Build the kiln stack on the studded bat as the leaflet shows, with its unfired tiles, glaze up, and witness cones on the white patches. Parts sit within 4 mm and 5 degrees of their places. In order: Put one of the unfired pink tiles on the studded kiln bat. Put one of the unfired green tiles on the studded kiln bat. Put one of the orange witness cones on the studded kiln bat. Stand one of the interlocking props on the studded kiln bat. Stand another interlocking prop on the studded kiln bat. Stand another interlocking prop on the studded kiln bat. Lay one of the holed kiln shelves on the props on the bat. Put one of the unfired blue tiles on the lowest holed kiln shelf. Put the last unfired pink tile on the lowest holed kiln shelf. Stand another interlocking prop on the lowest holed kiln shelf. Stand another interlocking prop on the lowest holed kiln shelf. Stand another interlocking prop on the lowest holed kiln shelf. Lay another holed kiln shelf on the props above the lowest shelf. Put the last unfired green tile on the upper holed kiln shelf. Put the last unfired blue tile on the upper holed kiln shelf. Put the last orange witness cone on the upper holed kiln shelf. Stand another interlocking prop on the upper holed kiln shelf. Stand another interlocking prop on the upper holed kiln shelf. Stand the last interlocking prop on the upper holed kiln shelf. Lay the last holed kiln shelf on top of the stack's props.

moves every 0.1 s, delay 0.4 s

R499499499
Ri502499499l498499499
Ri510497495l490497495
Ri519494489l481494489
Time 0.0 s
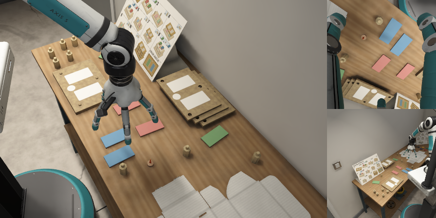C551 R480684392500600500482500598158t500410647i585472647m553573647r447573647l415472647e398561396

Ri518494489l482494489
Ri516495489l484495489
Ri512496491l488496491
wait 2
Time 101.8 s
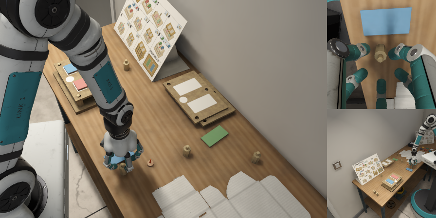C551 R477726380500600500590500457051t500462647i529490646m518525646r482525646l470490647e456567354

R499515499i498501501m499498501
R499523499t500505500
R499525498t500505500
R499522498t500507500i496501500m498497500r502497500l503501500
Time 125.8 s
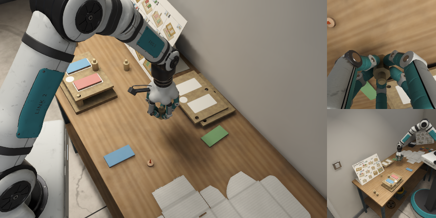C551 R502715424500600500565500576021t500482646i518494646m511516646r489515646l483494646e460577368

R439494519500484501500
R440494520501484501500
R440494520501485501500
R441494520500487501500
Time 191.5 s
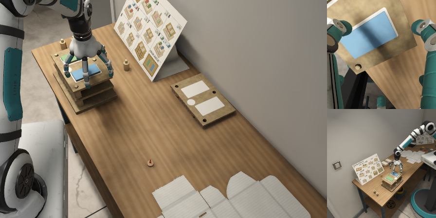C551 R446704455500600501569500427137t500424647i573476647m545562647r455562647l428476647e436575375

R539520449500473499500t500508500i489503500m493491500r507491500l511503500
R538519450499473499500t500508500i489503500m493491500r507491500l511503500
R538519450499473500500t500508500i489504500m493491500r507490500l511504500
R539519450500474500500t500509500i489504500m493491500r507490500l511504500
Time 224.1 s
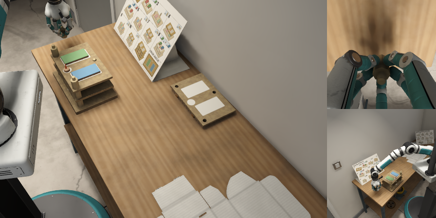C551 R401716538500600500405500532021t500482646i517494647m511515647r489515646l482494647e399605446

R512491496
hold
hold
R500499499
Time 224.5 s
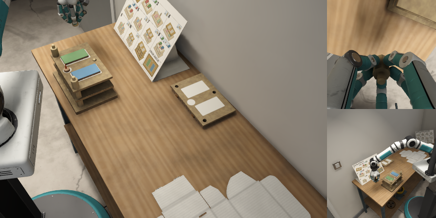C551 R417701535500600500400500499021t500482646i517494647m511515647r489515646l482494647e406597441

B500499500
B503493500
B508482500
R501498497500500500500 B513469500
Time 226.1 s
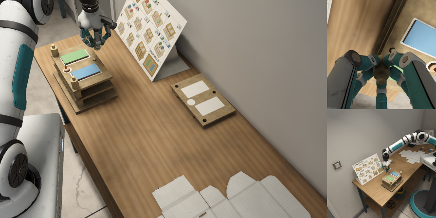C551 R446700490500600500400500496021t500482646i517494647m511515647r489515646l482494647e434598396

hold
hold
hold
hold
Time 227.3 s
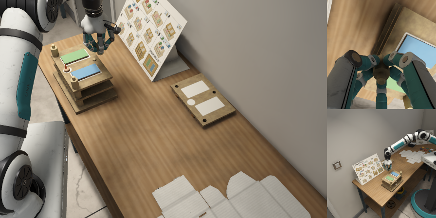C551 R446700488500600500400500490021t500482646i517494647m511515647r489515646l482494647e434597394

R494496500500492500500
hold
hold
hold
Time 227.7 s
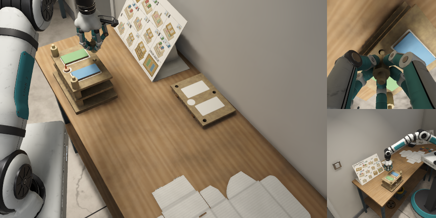C551 R441698489500600500408500460021t500482646i517494647m511515647r489515646l482494647e432597394

R500509498501501500500
R500519497
R501525496500501500500
R501523497
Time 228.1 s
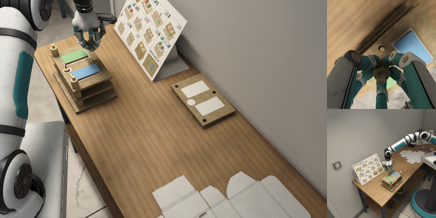C551 R440697489500600499410500456021t500482646i517494647m511515647r489515646l482494647e432597394

R500517498501501500500
R500509498
R500505498
R500504498
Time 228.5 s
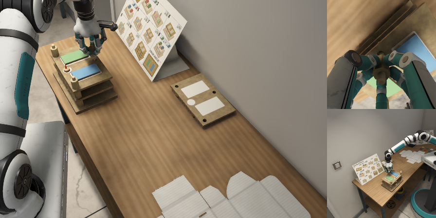C551 R440707488500600500410500457021t500482646i517494647m511515647r489515646l482494647e432600396

hold
hold
R500500499t500508496i487505493m493490494r507491494l513504493
R500501499t500503499i496502498m498497498r503497498l504501498
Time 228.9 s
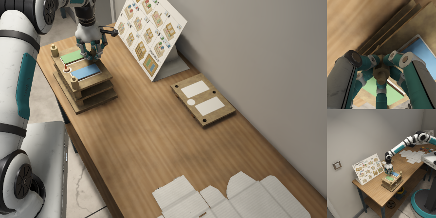C551 R440710488500600501409500458021t500482646i517494647m511515647r489515646l482494647e432601396

Rt500499500i501500500m501500500r500501500l499500500
hold
Rt500499500m500501500r499500500
Rt500499500i501500500m500501500r499500500l499500500
Rt500497500i503499500m501503500r498502500l497499500
R500497498t500493499i508497499m504505499r496506499l493497499
R500487498i507497499l494498499
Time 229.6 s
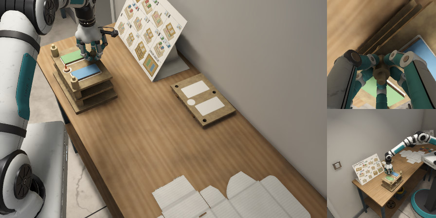C551 R440711488500600501409500458025t500480647i519494647m512516647r488517647l480494647e432601396

R500475499t500496500i504498500m503503500r498503500
R502468498l499500500
R507469497
R522479492
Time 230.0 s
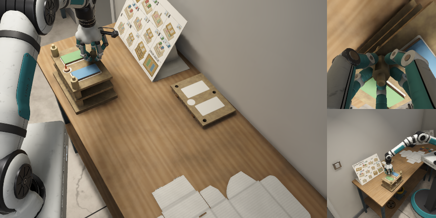C551 R440710488500600501409500458033t500475646i523493647m514520646r485520646l477492647e432600396

R539492487500499500500
R552505483
R558512482500498500500
R560517481
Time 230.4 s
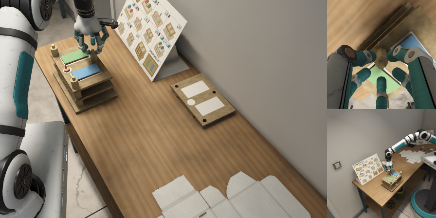C551 R442698487500600501409501457038t500473647i526491647m516522647r484522646l474492646e434595392

R560519481499498500500
R559520481
R559521481500498500500
R559521481
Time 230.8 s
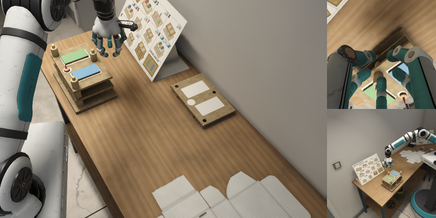C551 R465701481500600501410500456038t500473647i526491647m516522647r484522646l474492646e445594390

R559521481500498499500
R558521481
R558521481500498499500
R558521481
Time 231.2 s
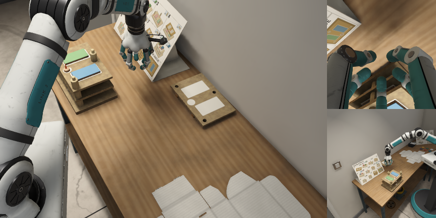C551 R490710473499600500412499453038t500473647i526491647m516522647r484522646l474492646e457601389

R558521481500499500500
R556520482500499500500
R552519483501499499500
R540515486501499499500
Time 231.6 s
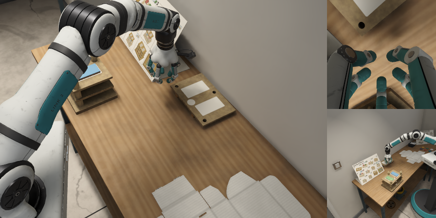C551 R516720466499600500413499451038t500473647i526491647m516522647r484522646l474492646e470612388

R527509490
R513503495
R504500497
hold
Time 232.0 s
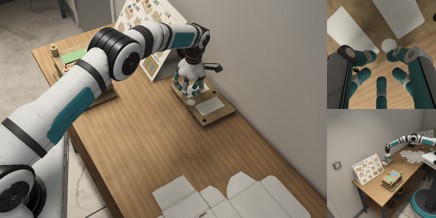C551 R539729459499600500414499450038t500473647i526491647m516522647r484522646l474492646e481627385

hold
hold
hold
R498498499
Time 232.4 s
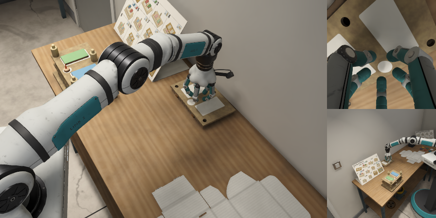C551 R545731457499600500414499449038t500473647i526491647m516522647r484522646l474492646e483631385

hold
R498498499
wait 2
Rl499500500
Rt500491503i513496504m505507503r495507503l488496504
Rt500472506i541487505m517524506r483524506l460487506
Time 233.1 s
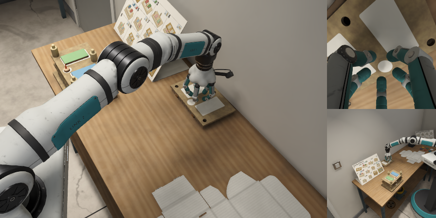C551 R545730457500600500414500449038t500473647i526491647m516522647r484522646l474492646e483630385

Rt500450503i565479495m528539503r472539503l438480498
Rt500450497i565479485m531542497r471540498l433478484
Ri550484478m522531494r477531494
Rt500482495l476492486
Ri513496490l488496491
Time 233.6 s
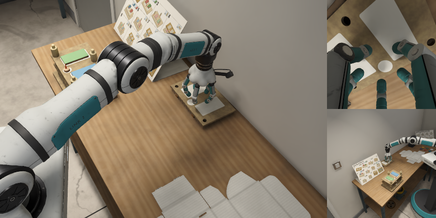C551 R545730457500600500414500449090t500445653i561480653m531542653r470542652l440481653e483630385

Ri506498495r498502499l491497492
Rt500501500l493498494
R499499499t500505500m499498500r501499500l495498496
R499502500t500506500m497496500r503496500
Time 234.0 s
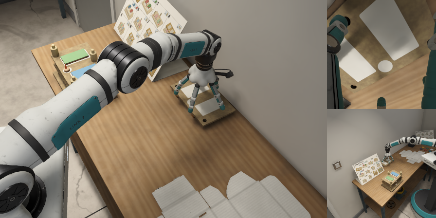C551 R545730457500600500414500449158t500410647i610464632m552572647r447572647l395466635e483630385

R499505500t500505500
R500507501t500504500m498497500r503497500
R500507501t500501500m501500500r500501500
R499506501500500499500t500509502i497501502m495492502r505493502l502501502
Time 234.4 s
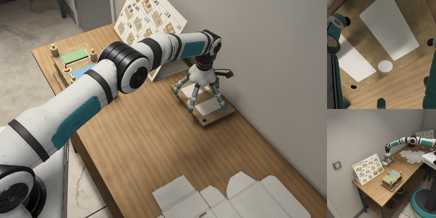C551 R545731458500600500414500449158t500413647i613463629m551571647r448571647l386463628e483631385

R499506501t500499500i499500500m499499500r500499500l501500500
R499506501t500503501m498498501r502497501
R500506500t500515502i498501502m492489502r508489502l503501502
R500506500t500499499i502500499m501501499r499501499l499500499
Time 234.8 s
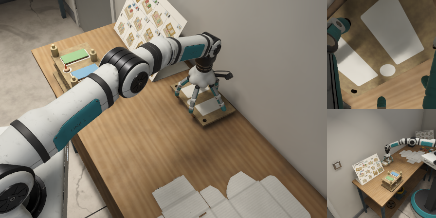C551 R545734459500600500414500449150t500418647i612464630m549567647r451568647l387463629e483636385

R500505501t500502500i501500500m499498500r501498500l499500500
R499505500t500490498i502499498m505507498r496506498
R499503499l499500499
R498505498t500494498m503504498r497504498
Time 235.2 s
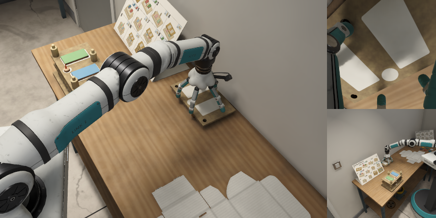C551 R545737460500600500414500449131t500428649i611464631m543560649r456560649l389464631e483641386

R499505498500500501500m501501499
R499504498r499501499l497499497
R499504498l496499496
hold
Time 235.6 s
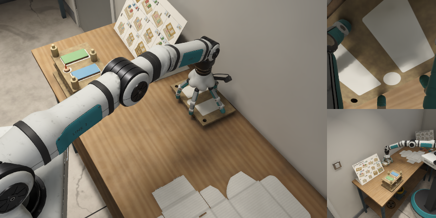C551 R545740460500600500414500449147t500418647i613463629m548566647r452566647l389464631e483644386

Rl496499496
Rt500499500r501499500l497499497
Rm498497500r503496500
R498499498499500501500t500499500m496494500r505493500
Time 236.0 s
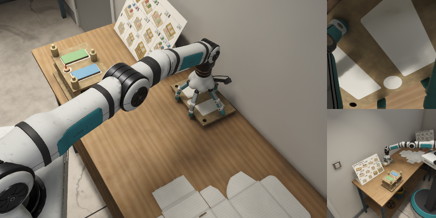C551 R545742460500600500414500449148t500419646i613463629m548566647r452567646l390465632e483648386

Rm494492500r501499500
Rt500510502i499500502m496495502r504494502l498499498
Rt500526502i497501503m490485503r511483503l501500501
Rt500540500i494502505m483474503r519471502l504501503
Rt500540499i494502505m481471501r519469501l507502505
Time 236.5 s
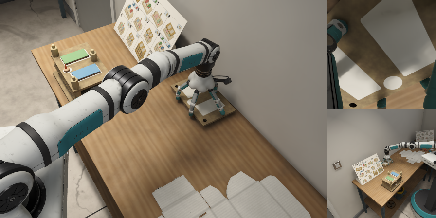C551 R545742460499600499414499449144t500418646i613463629m546563646r454564646l389464631e482652386

Rt500542498i494502505m482469500r519468500l507502505
R498499497i494502505m485469499r516468499l506502505
Rt500541497i494502505l506502505
Rm486469499r515467499
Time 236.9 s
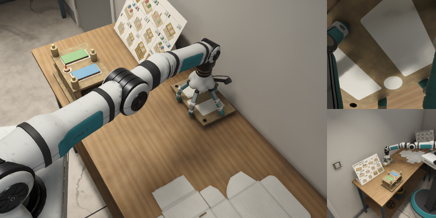C551 R546742460499600499414498449138t500421647i608465633m543563647r457563647l392465633e482652385

R498498497
R498496497t500541498i494502505m487468500r514466499
R498492498
R498488498m489468499r513466499
R499481498
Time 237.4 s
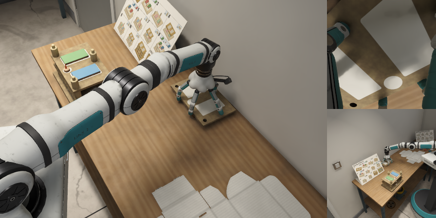C551 R546742460499600499414498449138t500421647i607465634m542563647r458563647l393465634e483651385

R499475498501500499500
R498466498i493502505m490467499r511465499l506502505
R497461498501500499500
R497456498501500498500
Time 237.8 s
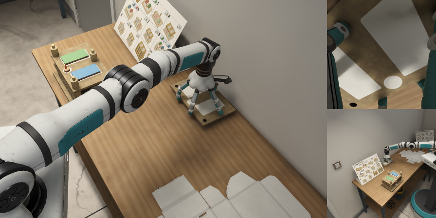C551 R545740460498600499414498449138t500421647i607465635m542562647r457563647l393465634e483647386

R496454497m491467499r511465499l508503506
R494453496
R492456494501499499500i494502505m492467499r509465499
R490462493
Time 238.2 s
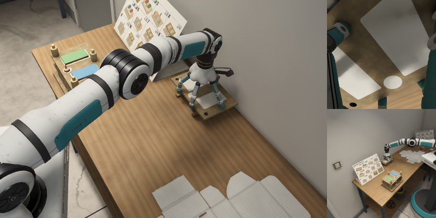C551 R545727460499600500414499449138t500421647i606465635m542562647r457563647l393465635e482630385

R488469492m493467499l506502505
R485479491500500499500
R483486490t500542498i493503505m494467499r508465499
R478490491
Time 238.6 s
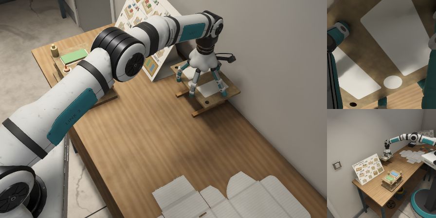C551 R543709458501600501414501449138t500421647i607465635m543562647r457562647l394465635e479614382

R472492494501500499500m495467499r507465499l507503505
R464493497
R459492499501499498500
R455492503i494502505m496467499r506465499l506502505
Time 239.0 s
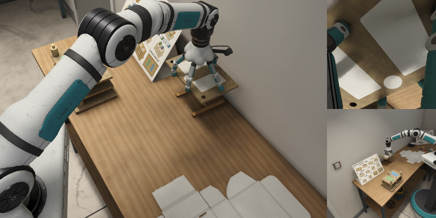C551 R537703455501600501414501449138t500421647i606465635m543562647r457562647l393465635e475602380

R454492505
R454492506501500499500m497467499r505465499
R455492507501500498500
R454492507
